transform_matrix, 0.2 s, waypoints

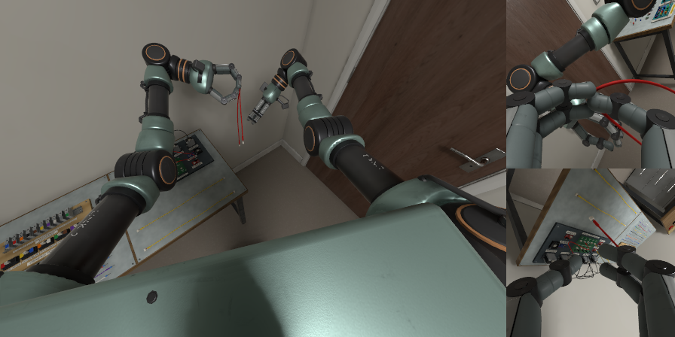R 636 -130 324, -20 67 -72, -82 29 49, 17, tips 0 -18 145, 12 16 146, -12 17 146. L 591 -83 490, -30 -91 -27, -67 41 -62, 0, tips 0 6 130, 12 -3 131, -12 -3 131. Base. Camera 122 -16 812, 49 -11 -86, -22 -98 0
right matrix: -0.532 -0.824 -0.197 0.636 -0.690 0.286 0.665 -0.130 -0.491 0.490 -0.720 0.324; gripper: 0.017; thumb: 0.000 -0.018 0.145; index: 0.012 0.016 0.146; middle: -0.012 0.017 0.146
left matrix: -0.672 -0.675 -0.305 0.591 0.005 0.408 -0.913 -0.083 0.740 -0.615 -0.271 0.490; gripper: 0.000; thumb: 0.000 0.006 0.130; index: 0.012 -0.003 0.131; middle: -0.012 -0.003 0.131
base: 0.000 0.000 0.000

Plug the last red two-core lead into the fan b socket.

right matrix: -0.408 -0.877 -0.253 0.617 -0.798 0.208 0.566 -0.111 -0.444 0.433 -0.785 0.294; gripper: 0.020; index: 0.012 0.018 0.146; middle: -0.012 0.018 0.146
left matrix: -0.672 -0.675 -0.305 0.591 0.005 0.408 -0.913 -0.083 0.740 -0.615 -0.270 0.490; gripper: 0.001; thumb: 0.000 -0.009 0.118; index: 0.012 0.009 0.122; middle: -0.012 0.009 0.122
